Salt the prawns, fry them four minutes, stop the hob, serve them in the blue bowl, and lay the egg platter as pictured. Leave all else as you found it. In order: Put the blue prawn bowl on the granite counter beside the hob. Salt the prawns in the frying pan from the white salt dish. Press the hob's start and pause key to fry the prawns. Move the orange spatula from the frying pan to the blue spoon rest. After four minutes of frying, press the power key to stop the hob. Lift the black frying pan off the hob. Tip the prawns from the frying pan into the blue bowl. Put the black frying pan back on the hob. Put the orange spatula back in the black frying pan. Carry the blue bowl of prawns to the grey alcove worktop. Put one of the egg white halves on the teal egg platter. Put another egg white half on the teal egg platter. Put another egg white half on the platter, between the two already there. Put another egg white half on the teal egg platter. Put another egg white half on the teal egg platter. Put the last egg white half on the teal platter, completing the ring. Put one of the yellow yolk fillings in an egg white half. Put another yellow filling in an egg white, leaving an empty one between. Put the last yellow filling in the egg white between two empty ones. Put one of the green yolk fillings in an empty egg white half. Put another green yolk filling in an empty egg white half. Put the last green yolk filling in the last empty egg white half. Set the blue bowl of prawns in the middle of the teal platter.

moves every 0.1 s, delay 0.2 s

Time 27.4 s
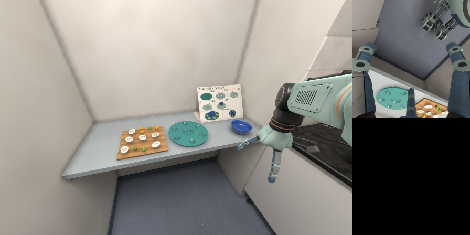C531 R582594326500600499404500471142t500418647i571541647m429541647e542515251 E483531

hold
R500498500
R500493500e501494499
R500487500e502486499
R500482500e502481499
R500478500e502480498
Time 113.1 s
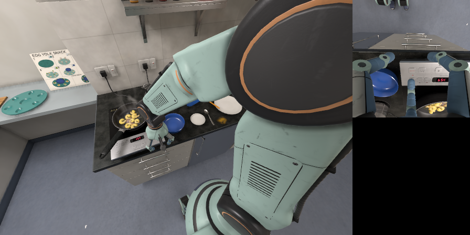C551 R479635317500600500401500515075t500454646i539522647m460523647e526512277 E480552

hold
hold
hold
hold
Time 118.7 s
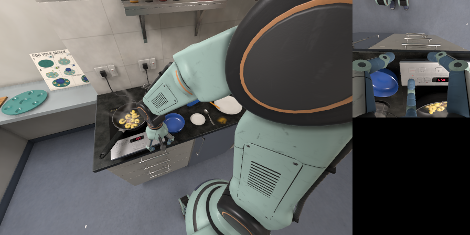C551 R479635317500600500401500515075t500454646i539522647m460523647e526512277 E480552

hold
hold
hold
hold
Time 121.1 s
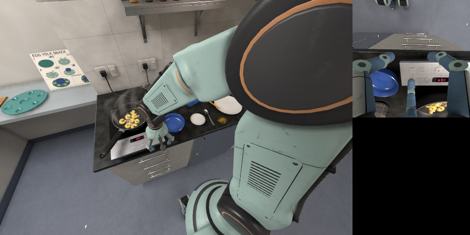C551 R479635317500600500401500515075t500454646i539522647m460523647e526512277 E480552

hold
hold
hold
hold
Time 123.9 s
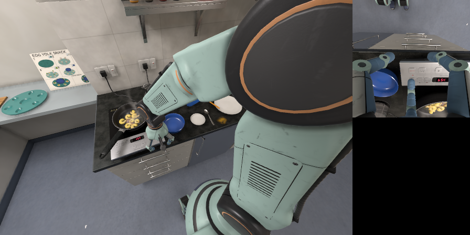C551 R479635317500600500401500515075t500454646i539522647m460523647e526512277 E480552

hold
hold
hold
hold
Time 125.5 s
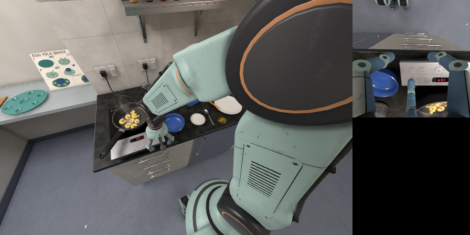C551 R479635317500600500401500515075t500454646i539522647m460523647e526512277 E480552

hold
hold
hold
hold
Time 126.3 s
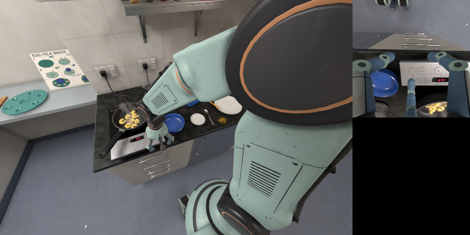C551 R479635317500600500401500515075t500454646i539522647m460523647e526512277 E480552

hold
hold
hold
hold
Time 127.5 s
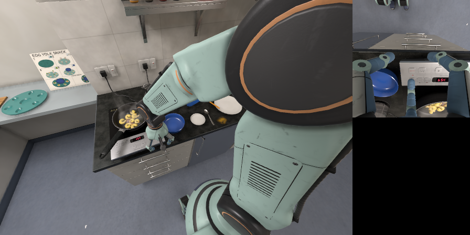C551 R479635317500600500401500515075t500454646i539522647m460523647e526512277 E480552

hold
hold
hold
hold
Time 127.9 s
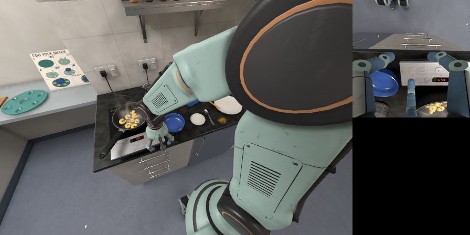C551 R479635317500600500401500515075t500454646i539522647m460523647e526512277 E480552

hold
hold
hold
hold
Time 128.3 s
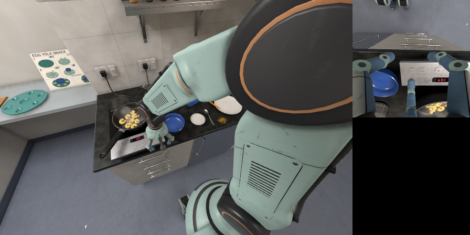C551 R479635317500600500401500515075t500454646i539522647m460523647e526512277 E480552

hold
hold
hold
hold
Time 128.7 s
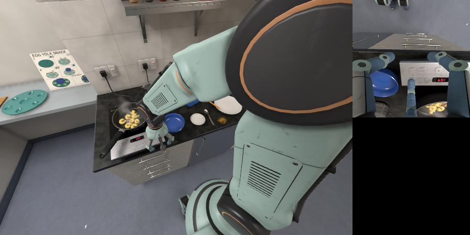C551 R479635317500600500401500515075t500454646i539522647m460523647e526512277 E480552

hold
hold
hold
hold
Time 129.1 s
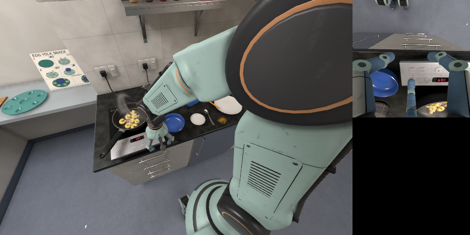C551 R479635317500600500401500515075t500454646i539522647m460523647e526512277 E480552

hold
hold
hold
hold
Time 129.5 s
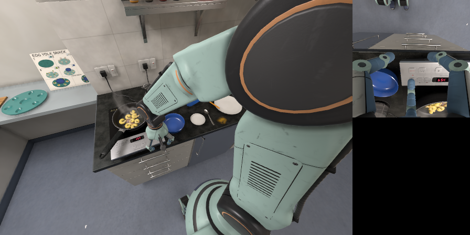C551 R479635317500600500401500515075t500454646i539522647m460523647e526512277 E480552

hold
hold
hold
hold
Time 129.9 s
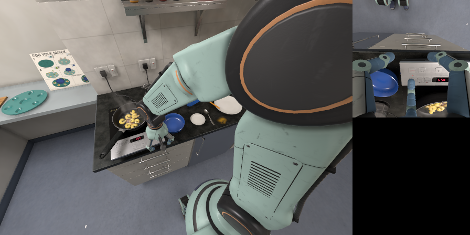C551 R479635317500600500401500515075t500454646i539522647m460523647e526512277 E480552

hold
hold
hold
hold
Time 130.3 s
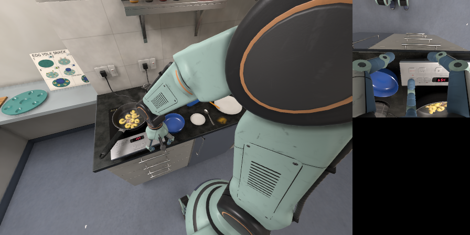C551 R479635317500600500401500515075t500454646i539522647m460523647e526512277 E480552

hold
hold
hold
hold
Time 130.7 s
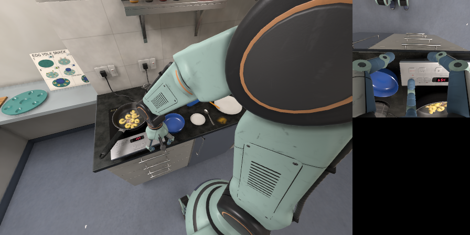C551 R479635317500600500401500515075t500454646i539522647m460523647e526512277 E480552

hold
hold
hold
hold
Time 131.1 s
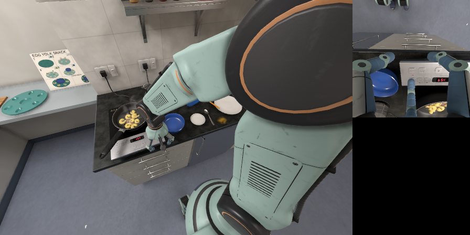C551 R479635317500600500401500515075t500454646i539522647m460523647e526512277 E480552

hold
hold
hold
hold
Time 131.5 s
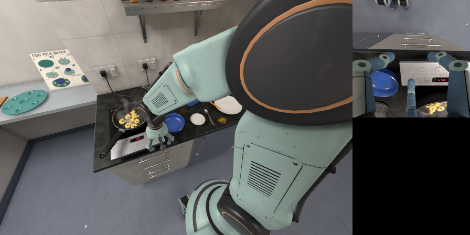C551 R479635317500600500401500515075t500454646i539522647m460523647e526512277 E480552

hold
hold
hold
hold
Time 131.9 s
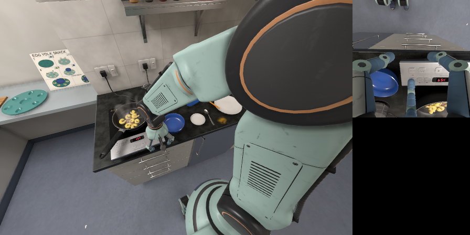C551 R479635317500600500401500515075t500454646i539522647m460523647e526512277 E480552

hold
hold
hold
hold
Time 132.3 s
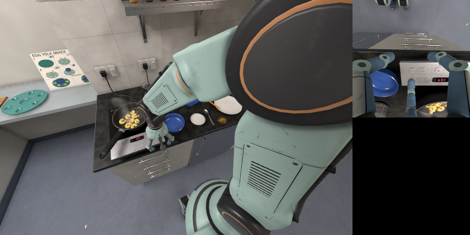C551 R479635317500600500401500515075t500454646i539522647m460523647e526512277 E480552

hold
hold
hold
hold
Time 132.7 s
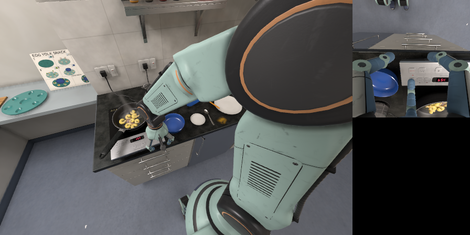C551 R479635317500600500401500515075t500454646i539522647m460523647e526512277 E480552

hold
hold
hold
hold
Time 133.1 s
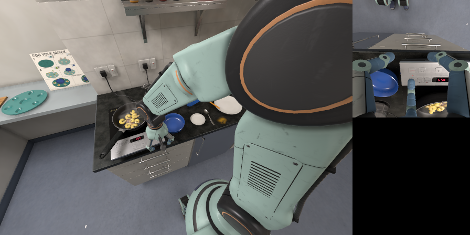C551 R479635317500600500401500515075t500454646i539522647m460523647e526512277 E480552

hold
hold
hold
hold
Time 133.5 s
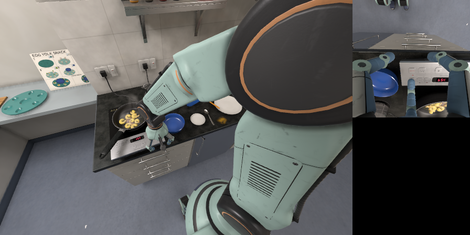C551 R479635317500600500401500515075t500454646i539522647m460523647e526512277 E480552

hold
hold
hold
hold
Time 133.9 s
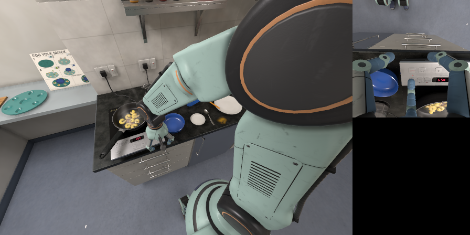C551 R479635317500600500401500515075t500454646i539522647m460523647e526512277 E480552

hold
hold
hold
hold
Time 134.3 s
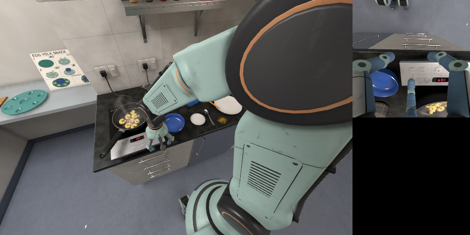C551 R479635317500600500401500515075t500454646i539522647m460523647e526512277 E480552

hold
hold
hold
hold
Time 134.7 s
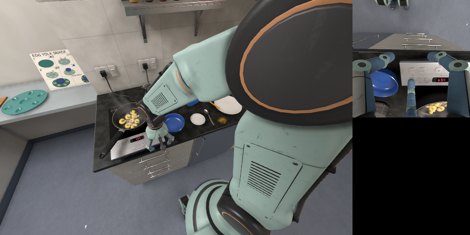C551 R479635317500600500401500515075t500454646i539522647m460523647e526512277 E480552

hold
hold
hold
hold
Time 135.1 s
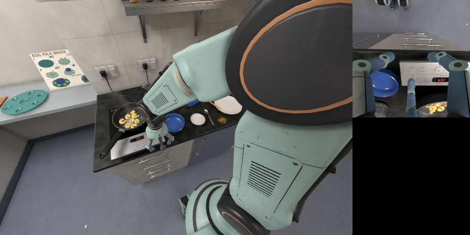C551 R479635317500600500401500515075t500454646i539522647m460523647e526512277 E480552

hold
hold
hold
hold
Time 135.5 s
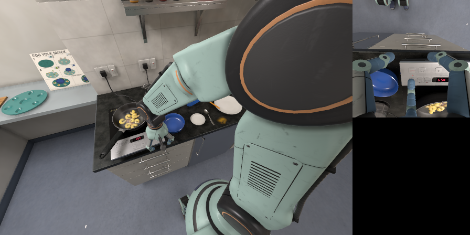C551 R479635317500600500401500515075t500454646i539522647m460523647e526512277 E480552

hold
hold
hold
hold
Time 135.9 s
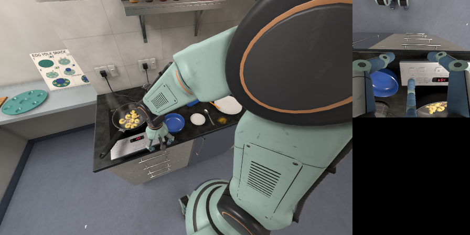C551 R479635317500600500401500515075t500454646i539522647m460523647e526512277 E480552

hold
hold
hold
hold
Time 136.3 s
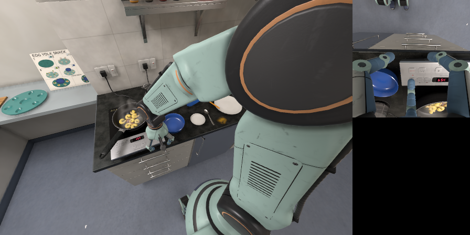C551 R479635317500600500401500515075t500454646i539522647m460523647e526512277 E480552

hold
hold
hold
hold
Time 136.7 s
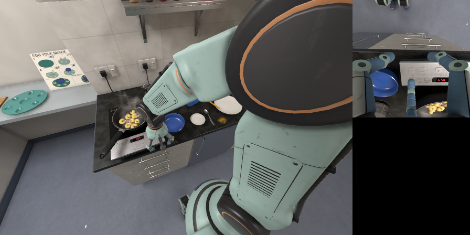C551 R479635317500600500401500515075t500454646i539522647m460523647e526512277 E480552

hold
hold
hold
hold
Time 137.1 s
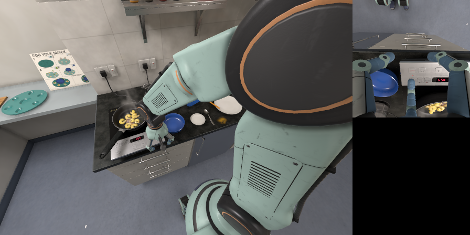C551 R479635317500600500401500515075t500454646i539522647m460523647e526512277 E480552

hold
hold
hold
hold
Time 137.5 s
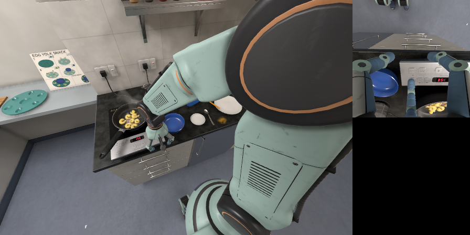C551 R479635317500600500401500515075t500454646i539522647m460523647e526512277 E480552

hold
hold
hold
hold
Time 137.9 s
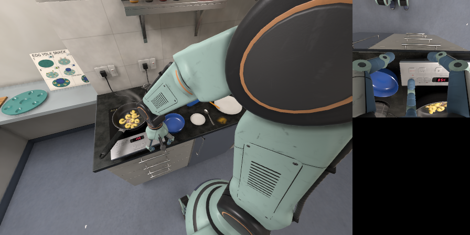C551 R479635317500600500401500515075t500454646i539522647m460523647e526512277 E480552

hold
hold
hold
hold
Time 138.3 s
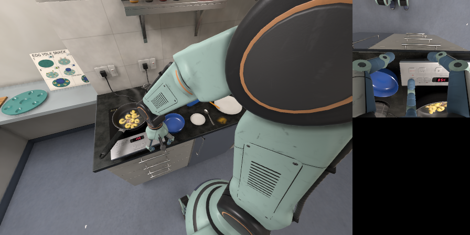C551 R479635317500600500401500515075t500454646i539522647m460523647e526512277 E480552

hold
hold
hold
hold
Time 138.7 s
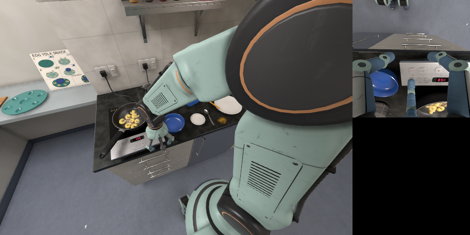C551 R479635317500600500401500515075t500454646i539522647m460523647e526512277 E480552

hold
hold
hold
hold
